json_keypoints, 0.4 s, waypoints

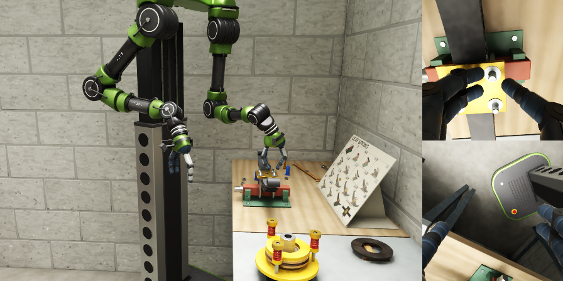R 193 -234 1017, -1 1 -100, -94 35 1, 103, tips 0 -61 145, 12 59 147, -12 59 147. L 404 130 994, 0 0 -100, 93 36 0, 20, tips 0 19 145, 12 -18 147, -12 -17 147. Base. Camera 976 -1180 1435, -55 80 -23, 82 57 1
{"right": {"points": [194.0, -234.9, 1137.5, 250.5, -255.9, 1016.9, 135.5, -212.4, 1018.1], "thumb": [0.0, -60.7, 145.2], "index": [11.5, 59.4, 146.7], "middle": [-11.5, 59.4, 146.7]}, "left": {"points": [403.0, 130.7, 1113.6, 422.1, 137.5, 993.7, 385.1, 123.0, 993.5], "thumb": [0.0, 19.2, 145.3], "index": [11.5, -18.0, 146.6], "middle": [-11.5, -17.5, 146.6]}, "base": [0.0, 0.0, 0.000]}

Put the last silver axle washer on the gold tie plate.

{"right": {"points": [194.0, -234.8, 1137.5, 250.5, -255.8, 1016.8, 135.4, -212.2, 1018.2], "thumb": [0.0, -60.8, 145.2], "index": [11.5, 59.3, 146.0], "middle": [-11.5, 59.3, 146.0]}, "left": {"points": [402.9, 135.4, 1119.5, 424.6, 143.6, 999.5, 382.3, 126.3, 999.4], "thumb": [0.0, 22.0, 145.8], "index": [11.5, -21.4, 146.9], "middle": [-11.5, -21.3, 146.6]}}
